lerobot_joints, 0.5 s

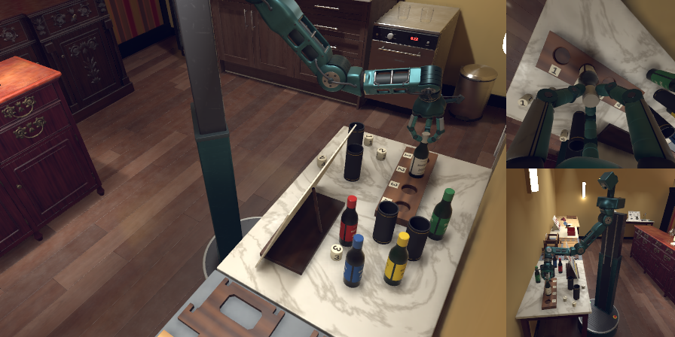R joints 33 36 64 38 -88 98, 558 -229 188, 8 -8 -99, -64 -77 1, 19, tips 0 -18 153, 15 9 152, -16 9 151. Torso joints 830. Base. Camera -140 -1142 946, 10 76 -64, 98 -19 -7
{"j1.pos": 32.5, "j2.pos": 35.7, "j3.pos": 64.3, "j4.pos": 38.1, "j5.pos": -88.2, "j6.pos": 98.0, "grip.pos": 13, "thumb_x.pos": 0.0, "thumb_y.pos": -18.1, "thumb_z.pos": 152.6, "index_x.pos": 15.3, "index_y.pos": 8.8, "index_z.pos": 151.7, "middle_x.pos": -15.6, "middle_y.pos": 9.0, "middle_z.pos": 151.1, "t1.pos": 830.1, "forward.pos": 0.0, "left.pos": 0.0, "turn_left.pos": 0.0}

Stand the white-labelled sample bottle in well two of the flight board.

{"j1.pos": 32.5, "j2.pos": 35.6, "j3.pos": 63.8, "j4.pos": 38.1, "j5.pos": -87.6, "j6.pos": 97.5, "grip.pos": 4, "thumb_x.pos": 0.0, "thumb_y.pos": -17.2, "thumb_z.pos": 151.6, "index_x.pos": 13.7, "index_y.pos": 7.8, "index_z.pos": 150.6, "middle_x.pos": -14.2, "middle_y.pos": 7.5, "middle_z.pos": 150.0, "t1.pos": 830.2, "forward.pos": -0.1, "left.pos": 0.0, "turn_left.pos": 0.0}
